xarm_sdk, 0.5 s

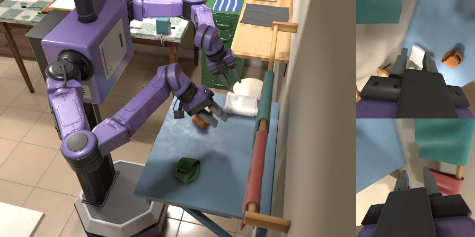R 549 -183 1102, 73 0 -68, 68 0 73, 34. L 561 50 1083, 47 10 -88, -85 -22 -48, 36. Base. Camera 648 -963 1865, -21 69 -70, 97 26 -3
right.set_servo_cartesian([549.1, -182.6, 1102.1, 132.7, -0.2, 89.9])
right.set_gripper_position(310)
left.set_servo_cartesian([560.8, 50.0, 1082.6, -151.4, -0.9, -76.3])
left.set_gripper_position(323)
base.move(0.0, 0.0, 0.0)

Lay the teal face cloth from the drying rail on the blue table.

right.set_servo_cartesian([563.2, -181.0, 1115.6, 128.1, -0.1, 89.9])
left.set_servo_cartesian([566.1, 22.4, 1108.8, -147.2, 0.0, -87.5])
